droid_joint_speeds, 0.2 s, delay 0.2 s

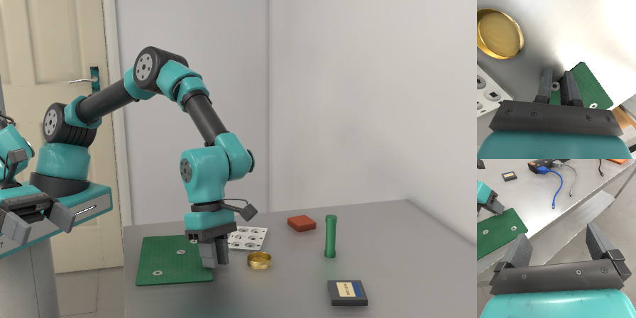R joints 2 23 137 4 -50 146, 572 -313 990, 94 3 -35, 10 -98 18, 94. L joints -14 64 64 159 -43 14, 766 -67 870, 24 -15 -96, -23 -97 9, 18. Camera 1354 -868 1375, -53 80 -28, 84 55 -2

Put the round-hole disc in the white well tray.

[0.00, 0.00, 0.00, 0.00, 0.00, 0.00, 0.00, 0.03, -0.14, 0.03, -0.02, -0.12, -0.01, 0.83]
